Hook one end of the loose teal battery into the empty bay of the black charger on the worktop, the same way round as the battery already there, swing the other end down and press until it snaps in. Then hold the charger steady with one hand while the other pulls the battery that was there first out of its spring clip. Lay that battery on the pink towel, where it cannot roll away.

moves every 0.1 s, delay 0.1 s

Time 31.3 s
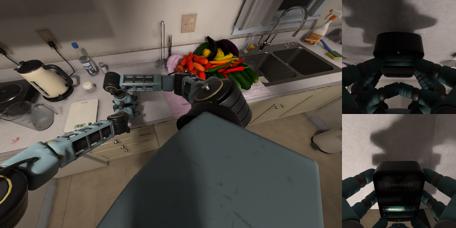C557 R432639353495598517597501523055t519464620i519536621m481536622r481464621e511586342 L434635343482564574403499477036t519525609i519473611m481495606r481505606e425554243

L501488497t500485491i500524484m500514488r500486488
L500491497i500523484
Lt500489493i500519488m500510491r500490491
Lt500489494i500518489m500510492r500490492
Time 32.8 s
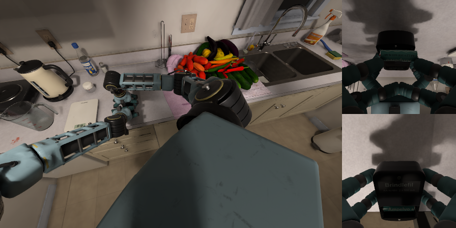C557 R432639357496599517597500523055t519464620i519536621m481536622r481464621e511586343 L434632338481564574403499476036t519525609i519473611m481495607r481505607e420550240

R508503541497500499500 L478505490
R509505547497500499500 L474507494500501500500
R509507548 L471509497500502500500
R509509543499500500500 L471512502500504500500
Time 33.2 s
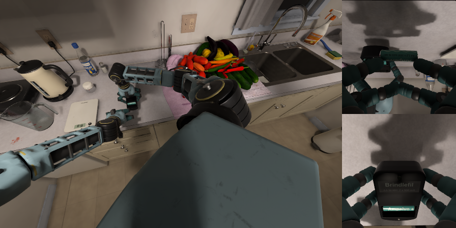C557 R435642372497599512597500523055t522465620i519536621m481536622r481464621e511583344 L425634336482564574403499477036t519525609i519473611m481495607r481505607e416552237

R508510536 L472516506500506500500
R506510525500500500500 L477520509500507500500
R504510516 L483521511500506500500t500487493i500521486m500512489r500488489
R502508507 L490519510500504500500t500485491i500524483m500514487r500486487
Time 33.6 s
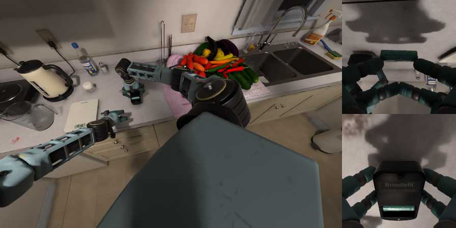C557 R437646383497599511597500523055t522465620i519536621m481536622r481464621e509582344 L417641339488565575401500485036t519525609i519473611m481495607r481505607e418558237

R501507502 L494517508t500483490i500526480m500516484r500484484
R500504499i501455473m501455471r501545473 L498514506501501500500t500482487i500528476m500518481r500482481
R500503498 L499511503t500480486i500530473m500519479r500481479
L500508501t500479484i500531471m500520477r500480477
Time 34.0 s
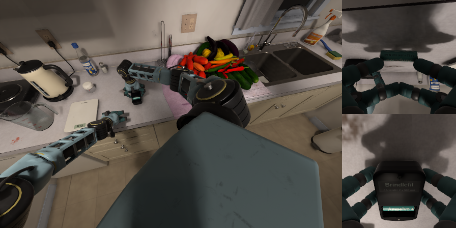C557 R437648384497599512597500523055t522465620i519536621m481536622r481464621e507583344 L415646342490564576401500487036t519525609i519473611m481496607r481505607e422564239

L501506499500500500500t500482487i500528476m500518481r500482481
Ri501455473m501455471r501545473 Lt500484491i500525481m500515486r500485486
Ri501455473m501455471r501545473 L501502498t500488494i500521486m500512490r500488490
Ri501455473m501455471r501545473 Lt500490495i500518488m500509492r500491492
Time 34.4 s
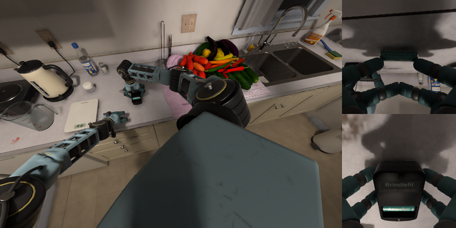C557 R437648384497599511597500523055t522465620i519536621m481536622r481464621e507583344 L415648343490564576401500487036t519525609i519473611m481495607r481505607e424566240

Ri501455473m501455471r501545473
Ri502455473m502455471r502545473
Ri502455473m502455471r502545473
Ri502455473m502455471r502545473
Ri502455473m502455471r502545473
Ri502455473m502455471r502545473 L500500498
Rt497526492i502463483m502463482r502537483 Lt500492496i500514492m500508494r500492494
R501501499t499508499i501486497m501486497r501514497 Lt500497499i500505498m500503498r500497498
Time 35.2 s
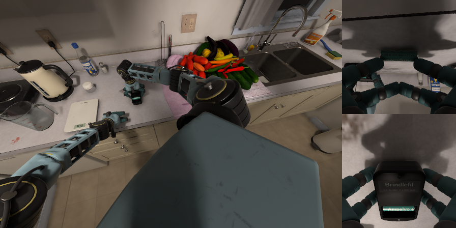C557 R437648384497599511597500523055t522465620i519536621m481536622r481464621e507583344 L415649343490564576401500487036t519525610i519473611m481495607r481505607e424566240

Rt501499502i500501502m500501502r500499502 L501500497t500501501i500499501m500499500r500501500
Rt503497506i500503506m500503506r500497506 Lt500502502i500498502m500497500r500503500
Ri500502506m500502506r500498506
R501501499 Lt500501500
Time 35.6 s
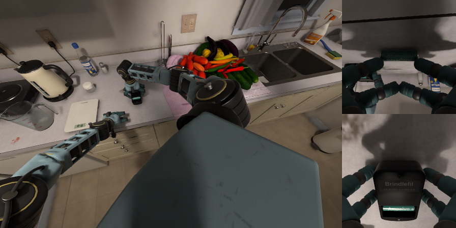C557 R437648384497599512597500523062t525461625i519540626m481539626r481461625e507583344 L415649343490564576401500487038t519527611i519472612m481492608r481508608e424567240

Rt501497505i500505506m500505506r500495506 Lt500498498
R501497498t499493505i500506504m500506504r500493504 L501497498
R501496498t497493504m500506503r500494503 L501495496t500497499
R501494498t495495502i500503501 L500492494i500499501
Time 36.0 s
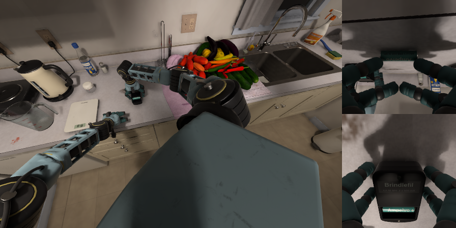C557 R437648384497599512597500523074t524455630i519545631m481545631r481455630e508583344 L415648343490564576401500487037t519525609i519472613m481492608r481508608e423566240

R500491498m500502500r500498501 L500488492t500501501i500496503m500488501r500512501
R500486496t496499500 L496484490t500514510i500484517m500471512r500529512
R500481494t497504497i500495495m500496496r500505495 L489481487500499500500i500487513
R498478489t498513487i500485485m500486485r500514486 L479479483t500511508i500494504m500480509
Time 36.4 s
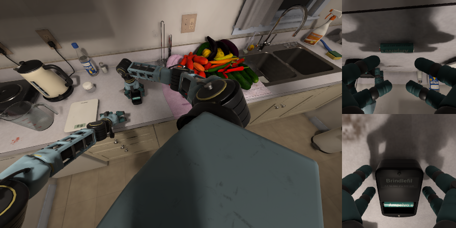C557 R437644383497599512597500523075t519454630i519546630m481546631r481454631e509582344 L413644340489564576401500486058t519534617i519460625m481472617r481528617e419561237

R494477484t499517482i500483482m500483482r500517482 L470477479500498500500i500502495
R488481473t500510494i500492499m500491498r500508499 L460476476500497500500m500496501r500504501
R482487464t500511497i500482494m500481494r500519494 L453476475500497500500i500501497r500502501
R476492455t500501498i500499498m500498498r500502498 L449476475500497500500
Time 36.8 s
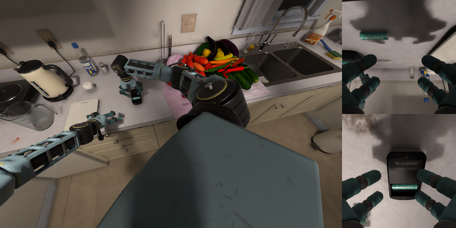C557 R434638376497599512597500523043t519470619i519530621m481530621r481470621e508581345 L401636333487564575401500483060t519538620i519462620m481463620r481537620e410553231

R473496450t500511492i500483488m500484489r500517489 L448475474500497500500
R471497447t500517488i500476482m500476482r500524482e476510486 L449475474500496500500
R471498446t500499498i500501498m500502498r500498498e474510484 L450475474
R473499447t500499498i500505498m500505497r500495497e474509483 L454477476500497500500
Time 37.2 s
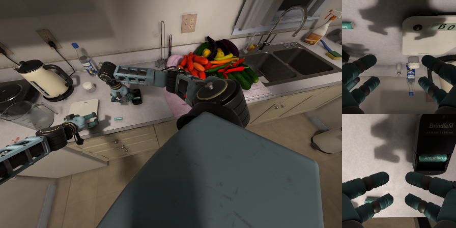C557 R424637359497599512597500523010t519484609i519510608m481510608r481490608e502584341 L383628325484564575402500480060t519538620i519462620m481463620r481538620e405545224

R475500450t500488503i500519505m500519504r500482504e475507483 L459480479500497500500
R481502456502501501500t500493502m500512502r500488502 L469485484
R487504462503503501500i500508502r500492502 L479490489
R495507469505504501500 L490494494500499500500
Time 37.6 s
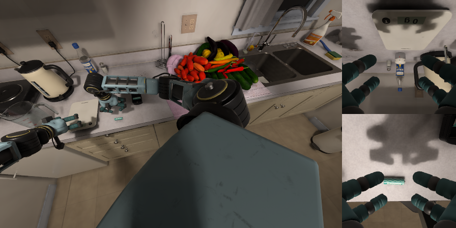C557 R416638343497599514598500522039t519472613i519527612m481527612r481473612e495587336 L371622320482564574403500477060t519538620i519462620m481463620r481538620e403542220

R500509475506505501500
R503509481506505502500 L501499498
R504508484505505502500
R504506488504504501500
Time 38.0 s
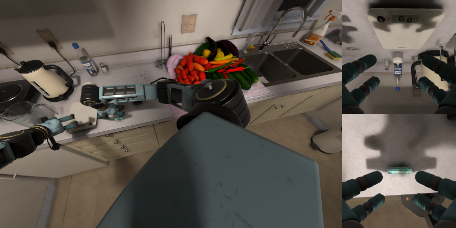C557 R416641336496598521599500516040t519472613i519528613m481528613r481472613e495590334 L370622319482564574403500476060t519538620i519462620m481463620r481538620e403541220

R503504492503503500500
R502502495
hold
hold
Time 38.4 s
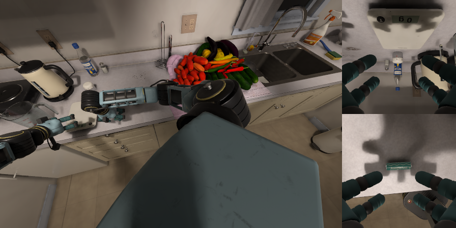C557 R417642334497597524599500513040t519472613i519528613m481528613r481472613e494591333 L370622319482565574403500476060t519538620i519462620m481463620r481538620e403541220

L501499499
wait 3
R500503500500499500500
R501507500
R501514501499498500500
R501518501498497500500
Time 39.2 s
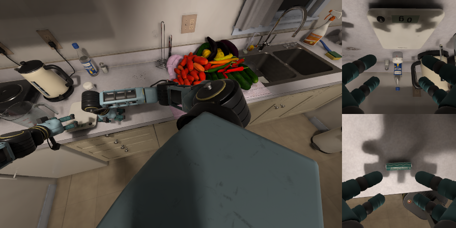C557 R417644335497597523599500514040t519472613i519528613m481528613r481472613e495591333 L370622319482565574403500476060t519538620i519462620m481463620r481538620e403541220

R501521501498497500500
R501521501498497500500
R501518500
R501515499
